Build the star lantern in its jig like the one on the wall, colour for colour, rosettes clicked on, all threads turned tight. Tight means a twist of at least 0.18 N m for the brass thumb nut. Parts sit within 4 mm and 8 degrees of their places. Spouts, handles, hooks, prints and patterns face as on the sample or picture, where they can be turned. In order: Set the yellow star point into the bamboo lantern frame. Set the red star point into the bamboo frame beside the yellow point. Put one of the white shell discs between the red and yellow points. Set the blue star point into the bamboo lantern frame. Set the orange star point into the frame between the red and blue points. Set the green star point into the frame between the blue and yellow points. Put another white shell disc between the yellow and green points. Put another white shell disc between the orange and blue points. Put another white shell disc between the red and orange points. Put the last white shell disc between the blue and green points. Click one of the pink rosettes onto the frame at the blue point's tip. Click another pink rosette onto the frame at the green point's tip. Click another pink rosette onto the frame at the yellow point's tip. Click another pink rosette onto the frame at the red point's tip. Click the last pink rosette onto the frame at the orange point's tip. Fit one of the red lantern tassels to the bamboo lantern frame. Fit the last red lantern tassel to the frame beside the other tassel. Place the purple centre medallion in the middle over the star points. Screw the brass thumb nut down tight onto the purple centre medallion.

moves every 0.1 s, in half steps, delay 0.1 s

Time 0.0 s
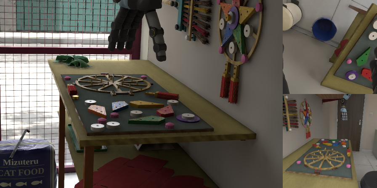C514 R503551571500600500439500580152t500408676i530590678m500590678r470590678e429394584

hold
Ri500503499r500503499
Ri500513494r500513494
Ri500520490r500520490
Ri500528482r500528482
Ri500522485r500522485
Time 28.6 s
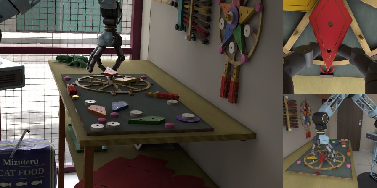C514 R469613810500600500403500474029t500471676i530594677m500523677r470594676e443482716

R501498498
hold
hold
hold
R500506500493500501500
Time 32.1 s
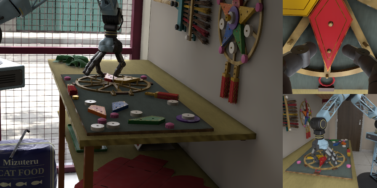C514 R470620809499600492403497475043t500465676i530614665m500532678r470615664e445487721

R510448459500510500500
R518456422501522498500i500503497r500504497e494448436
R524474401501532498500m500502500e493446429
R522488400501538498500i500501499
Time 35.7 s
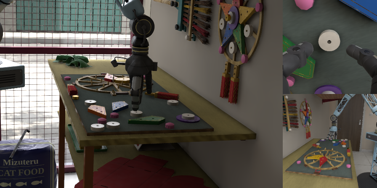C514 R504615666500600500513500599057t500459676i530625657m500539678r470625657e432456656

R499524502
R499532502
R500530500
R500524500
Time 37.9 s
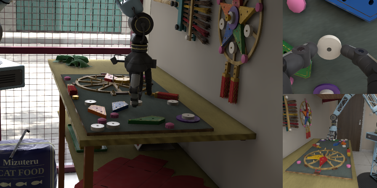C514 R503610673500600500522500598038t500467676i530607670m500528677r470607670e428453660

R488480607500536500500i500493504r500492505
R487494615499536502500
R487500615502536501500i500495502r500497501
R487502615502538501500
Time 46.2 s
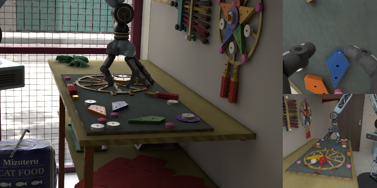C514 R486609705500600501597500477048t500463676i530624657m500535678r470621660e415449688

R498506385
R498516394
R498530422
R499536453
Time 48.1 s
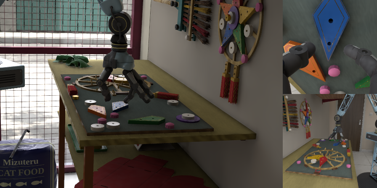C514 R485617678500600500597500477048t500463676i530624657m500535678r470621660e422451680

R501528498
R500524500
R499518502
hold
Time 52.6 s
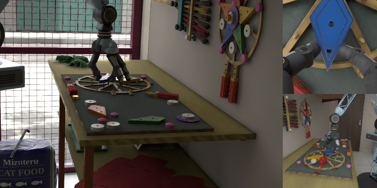C514 R467615762504600504594498465028t500472676i530602674m500524678r470594677e406456716

R501514498i500498501
R498518499
R498524499i500499500
R500522500
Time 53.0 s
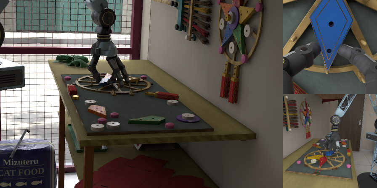C514 R467619761504600505594498465028t500472676i530599675m500524678r470595677e408458717

R500512500
R500502500501500498500i500498501
Rt500511497i500497501m500483494
R500500500t500509497m500486495
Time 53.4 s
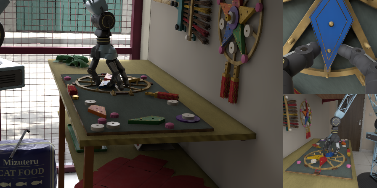C514 R467621761505600506594497465028t500472675i530597676m500524677r470595677e409458718

Rt500507498i500499500m500488496
Rt500503499i500501500m500496499
Rt500499500i500502499m500501500
hold
Rt500499500
Rt500499500m500501500
Rt500497500m500503500
Rt500494500i500510495m500506500r500510495
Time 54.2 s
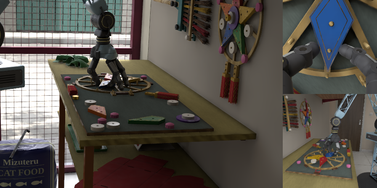C514 R467621761505600506594497465033t500470676i530596675m500526678r470595677e409458718

Rt500495500i500519489r500517491
Rt500497500i500520488r500517490
R500496500i500516489m500502500r500514491
R501478498t500498500i500511491m500503500
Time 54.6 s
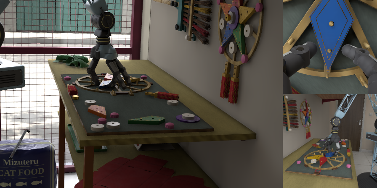C514 R467621761505600506594497465043t500466676i530615665m500532678r470611668e409458718

R500456491500498500500i500507494r500508494
R500448456500490500500t500498500i500505496r500505496
R504458416497482501500r500505496
R507474389497478501500i500501499r500505495
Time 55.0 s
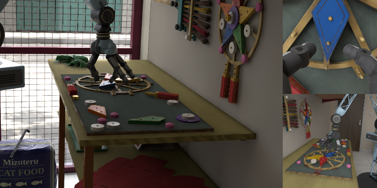C514 R467613756505600506595497469047t500464676i530624657m500534678r470618663e405452709

R506488382497474501500r500506494
R505498379496472500500
R507500380495472502500i500504497r500505496
R506500382497472503500i500503497
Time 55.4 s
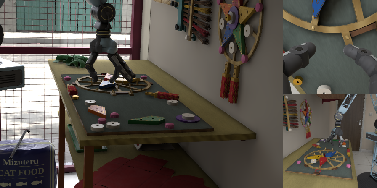C514 R469611732504600505599496487047t500464676i530621660m500534678r470619662e406448695

R507500380497472503500i500504497
R506500377496472500500r500504496
R506500382496472500500
R504500381497472501500
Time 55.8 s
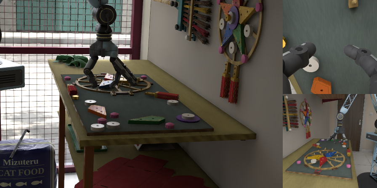C514 R470611708503600503600497508047t500464676i530625657m500534678r470622659e408445683

R505500379497472503500r500504496
R507500380497472503500
R506500382496472500500
R506504382496472500500
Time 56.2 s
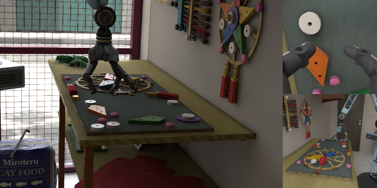C514 R471611683501600502596498528047t500464676i530624658m500534678r470621660e409444671

R504508387497474501500
R504520414497482501500
R504526444497492501500
R502520477
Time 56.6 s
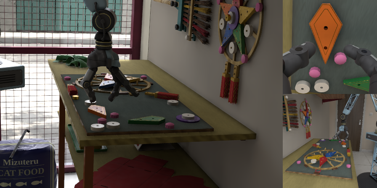C514 R472613663500600501591499542047t500464676i530624658m500534678r470621660e413446664

R501508494
hold
hold
R500512500
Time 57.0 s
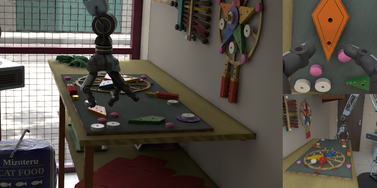C514 R472615661500600500591500542047t500464676i530624658m500534678r470621660e414446664

R497522501
R497530501
R500530500
R500524500
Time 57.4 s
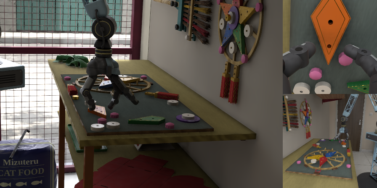C514 R472620661500600500591500542047t500464676i530624658m500534678r470621660e419448664

R500518500
hold
hold
Rt500501500m500499500r500503497
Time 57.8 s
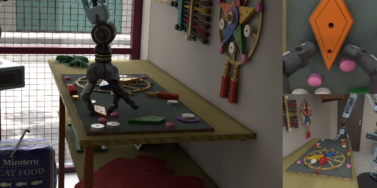C514 R472623661500600500591500542047t500464676i530624658m500534678r470621660e421450664

Rt500505500m500495500
Rt500508500m500492500
Rt500511500m500489500
R502502501t500503499m500496499
Rt500512497i500498502m500484495r500501499
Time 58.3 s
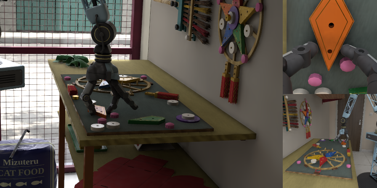C514 R472623661500600500591500542033t500470676i530624658m500526678r470620661e421450664

Rt500519493i500494505m500473489r500497502
Rt500522492i500490508m500471488r500494505
R500498500i500491507r500494505
R500478500t500519494i500492506m500475491r500495503
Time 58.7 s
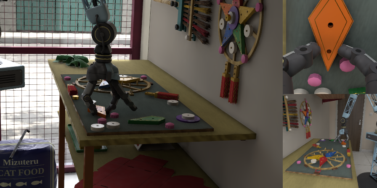C514 R472623661500600500591500542028t500472675i530617664m500523677r470614666e421450664

R500456504500502500500t500513496i500492505m500482494r500495503
R496434522500512500500t500508498i500492505m500489497r500495503
R492428545500524500500i500492505m500488496r500493504
R490444566500534500500t500510498i500492505m500484495r500493504
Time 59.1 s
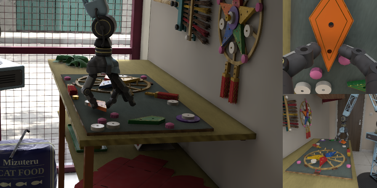C514 R472613664500600500593500537029t500472675i530607670m500524677r470608670e410444666

R487466576500538500500t500513496i500493504m500481493r500494503
R486488582500538500500t500515495m500478492r500495502
R486494584502540501500t500517494m500475490r500496502
R486500584502540501500t500519493i500498501m500472488r500495502
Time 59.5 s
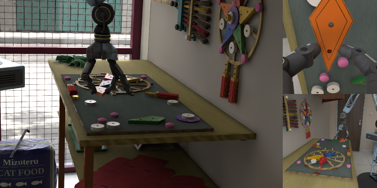C514 R469607679501600500599499512028t500473675i530600674m500524677r470600674e403442674

R488500583502540501500i500498501m500471488r500495502
R486500584500538500500t500520493i500498501m500470487
R486500584500538500500
R486500584502540501500
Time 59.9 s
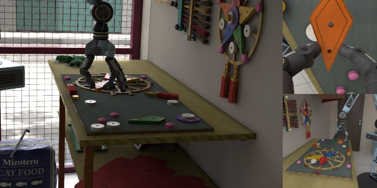C514 R466607696501600500599499484028t500473675i530598675m500524677r470595676e402443682

R486500582502540501500
R486498582500540500500
R486500584500538500500
R486500584503538499500
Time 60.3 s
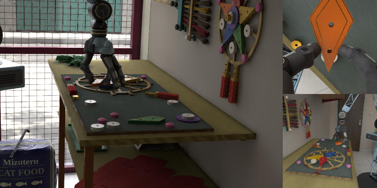C514 R463607713500600500590500457028t500473675i530598675m500524677r470595676e400444690

R486500584503540499500
R486498584502540501500
R486500584500538500500
R488500583500538500500
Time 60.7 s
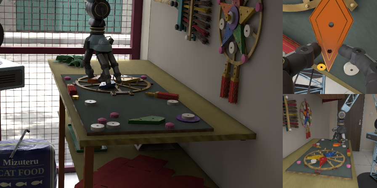C514 R460607730500600500575500433027t500473675i530598675m500524677r470595676e398446699

R486500584502540501500
R486500584503540499500
R486500584501538498500
R486500582500538500500
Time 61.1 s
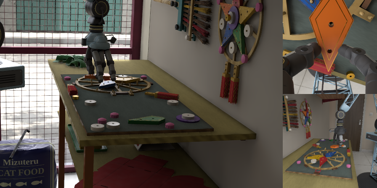C514 R457607747500600500553500415027t500473675i530598675m500524677r470595676e395449709

R488500583502540501500
R488500583503540499500e488518545
R484500583501538498500e485518546
R486500584500538500500
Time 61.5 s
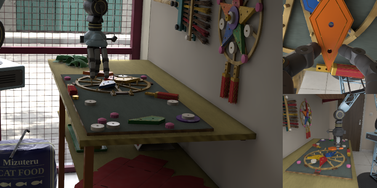C514 R454607764500600500528500404027t500473675i530598675m500524677r470595676e392452719

R486502582500538500500
R487506580502536501500
R487514576503530499500
R494528552501520498500
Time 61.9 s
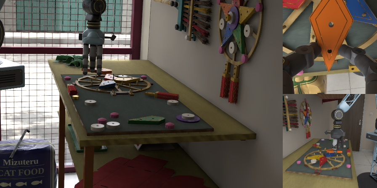C514 R451608781500600500502500400027t500473675i530598675m500524677r470595676e388458730

R496536527501510498500
R498526508
R499510502t500518494i500498500m500473489
R500500500502500501500t500513496i500498501m500480493r500498501
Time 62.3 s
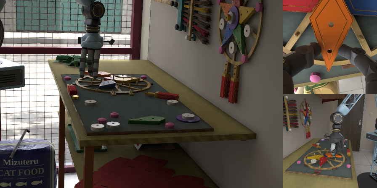C514 R451613787501600500495500400027t500473675i530598675m500524677r470595676e388461735

Rt500508498i500497501m500487496
Ri500497501r500499501
R500502500499500497500
R500508500496500494500r500501500
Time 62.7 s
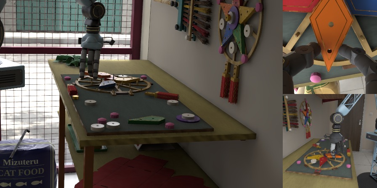C514 R451613787500600501495501400029t500472676i530594677m500524677r470593677e389461735

R502514501495500491500
R502516501
R501514498
R501516498
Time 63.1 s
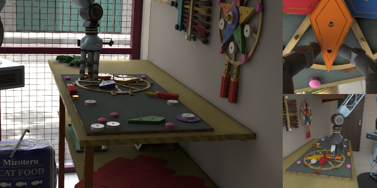C514 R451616787505600498494499400029t500472676i530593677m500524677r470594677e387463738

R498518499
R500522500i500501499
R500518500
R500510500
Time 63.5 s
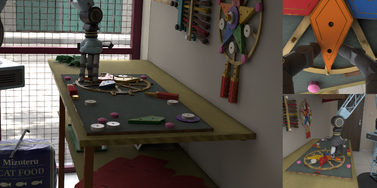C514 R451620787505600498495499400029t500472676i530593677m500524677r470594677e388465740

hold
Rt500510497i500501500m500485495
Rt500509497m500487496
Rt500507498m500490497
Rt500502499i500499500m500496499
Rt500499500m500501500
hold
Rt500499500
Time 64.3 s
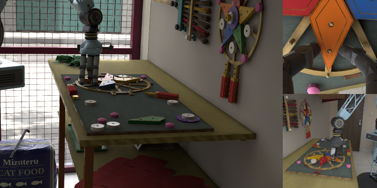C514 R451621787505600498495499400033t500471676i530594676m500526678r470594677e388465740

Rt500499500m500501500
Rt500497500i500504498m500503500r500504498
Rt500494500i500512494m500506500r500513493
Rt500495500i500520490m500505500r500517491
Rt500497500i500522487r500520487
R500496500i500517489r500515489
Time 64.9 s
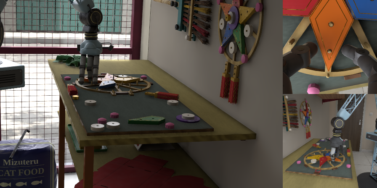C514 R451621787505600498495499400043t500466676i530612667m500532678r470611668e388465740

R501480498t500498500i500511491m500503500r500512491
R503460493i500507494r500509493
R515450463t500498500
R528454429499496502500i500505496r500502498
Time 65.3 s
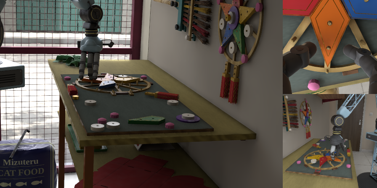C514 R452615784505600498495499400047t500464676i530621661m500534678r470624658e387461736

R540470404499494502500
R542486394499492502500
R540498393499490502500i500501499r500503497
R543500392499490502500
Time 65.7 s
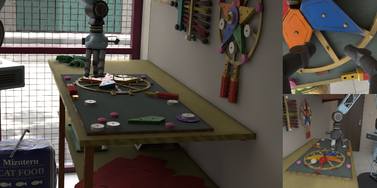C514 R460611764504600499500499400048t500464676i530625657m500535678r470622659e392455724

R543500392500490500500
R543498392500492500500
R541498391497492501500
R543500392497490501500
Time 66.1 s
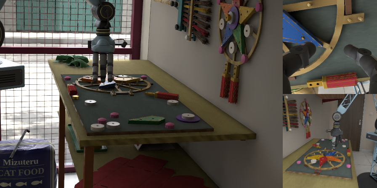C514 R469610742503600499507499400048t500464676i530625657m500535678r470622659e399452714

R542502394499490502500
R542500394500492500500
R543498392500492500500
R542498394499490502500
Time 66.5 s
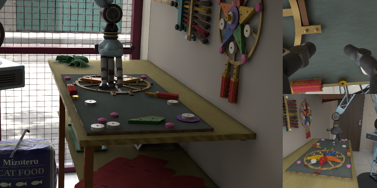C514 R478611720503600500514499401048t500464676i530625657m500535678r470622659e406450704

R543500392499490502500e537498449
R543502392499490502500e537500449
R541500391500492500500e535502452
R542500394500492500500e534504454
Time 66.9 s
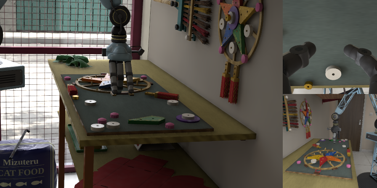C514 R487611698502600500521500402048t500464676i530625657m500535678r470622659e414451694

R542500394498492499500e536506455
R543500392497490501500
R542498394499490502500
R542500394500490500500
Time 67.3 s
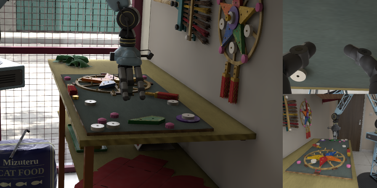C514 R495611677501600500527499404048t500464676i530625657m500535678r470622659e422452684

R540500393500492500500
R543500392500492500500
R542504394500492500500
R540510399500492500500
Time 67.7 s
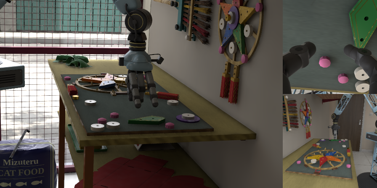C514 R504611655501600500533500406048t500464676i530625657m500535678r470622659e430455674

R528520425
R519526454
R507520479498500499500
hold
